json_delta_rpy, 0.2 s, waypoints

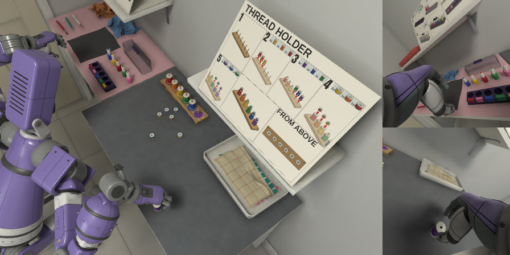R 227 -508 69, 2 -3 -100, 61 -79 4, 43, tips 15 17 124, 21 76 126, 4 76 125, -13 76 122. L 519 245 202, 34 3 -94, -94 -9 -34, 40, tips 15 -19 124, 21 -74 126, 4 -74 125, -13 -74 122. Base. Camera -9 -814 1081, 47 31 -83, 55 -84 0

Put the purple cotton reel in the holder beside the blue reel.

{"right": {"position": {"x": 0.5, "y": -0.8, "z": -3.0}, "grip": 0.46, "thumb": {"thumb_x": -0.4, "thumb_y": 0.3, "thumb_z": 0.0}, "index": {"index_x": 0.0, "index_y": 0.2, "index_z": 0.0}, "middle": {"middle_x": 0.0, "middle_y": 0.1, "middle_z": 0.0}, "ring": {"ring_x": 0.0, "ring_y": 0.1, "ring_z": 0.0}}, "left": {"position": {"x": -0.1, "y": 0.0, "z": 0.0}, "grip": 0.41, "thumb": {"thumb_x": 0.1, "thumb_y": -0.5, "thumb_z": 0.0}, "index": {"index_x": 0.0, "index_y": 0.7, "index_z": 0.0}, "middle": {"middle_x": 0.1, "middle_y": 0.7, "middle_z": -0.1}, "ring": {"ring_x": 0.0, "ring_y": 0.3, "ring_z": 0.0}}, "base": {"forward": -0.1, "left": -0.1, "turn_left": 0.0}}
